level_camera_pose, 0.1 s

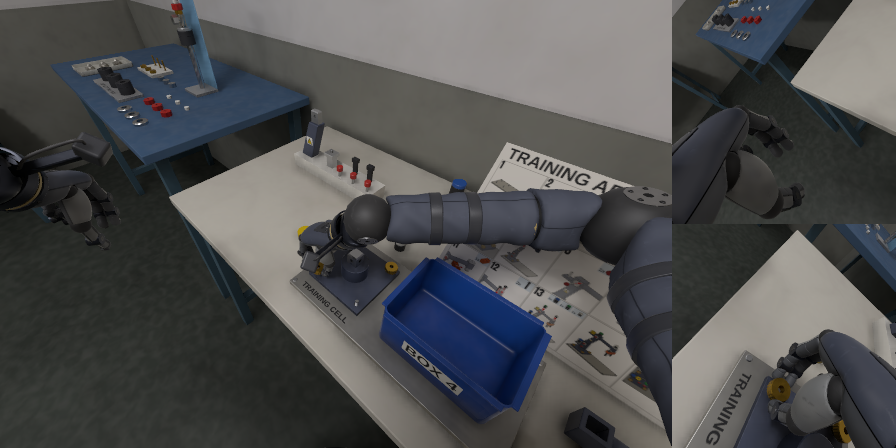R -37 482 364, 1 100 -1, -72 1 70, 19, tips 14 30 124, 24 64 125, 6 64 125, -10 43 56, -22 41 51. L -365 319 312, 0 100 1, 39 1 -92, 38, tips 15 -20 124, 24 -73 125, 6 -73 125, -10 -40 66, -22 -39 60. Base. Head 2 44. Camera 523, 0 70 72, 100 0 0
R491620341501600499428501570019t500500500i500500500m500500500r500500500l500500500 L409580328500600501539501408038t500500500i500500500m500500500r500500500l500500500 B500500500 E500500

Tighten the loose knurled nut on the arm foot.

R490621342500600500462500593005t502517495i498493498m500493498r500501500 L409580328500600500539500408038i500501500m500499500l500500499
